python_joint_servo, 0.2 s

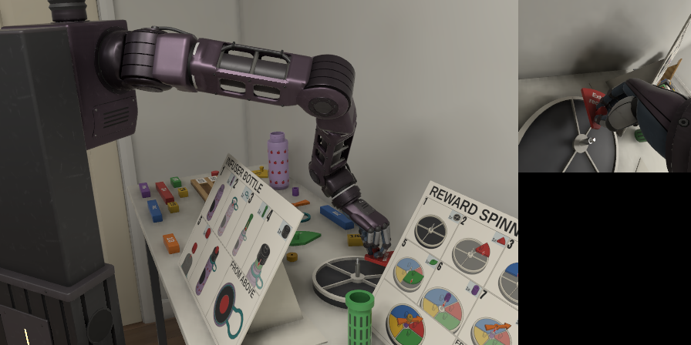R joints 68 73 -119 95 44 -74 151, 319 -499 89, 0 -7 -100, -22 -97 6, 5, tips 13 30 104, 20 49 105, 5 47 105, -9 36 48, -18 35 44. Torso joints 765. Base. Camera -650 -772 596, 83 46 -31, 47 -88 -5
arm.servo_j([1.195, 1.279, -2.082, 1.665, 0.774, -1.293, 2.632])
arm.gripper.move(0.005)
arm.move_thumb(0.013, 0.030, 0.104)
arm.move_index(0.020, 0.049, 0.105)
arm.move_middle(0.005, 0.047, 0.105)
arm.move_ring(-0.009, 0.036, 0.048)
arm.move_little(-0.018, 0.035, 0.044)
torso.move(0.765)
base.move(0.000, 0.000, 0.000)

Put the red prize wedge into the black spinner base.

arm.servo_j([1.213, 1.302, -2.075, 1.695, 0.774, -1.315, 2.618])
arm.gripper.move(0.000)
arm.move_thumb(0.014, 0.037, 0.102)
arm.move_index(0.019, 0.044, 0.103)
arm.move_middle(0.005, 0.045, 0.104)
torso.move(0.746)
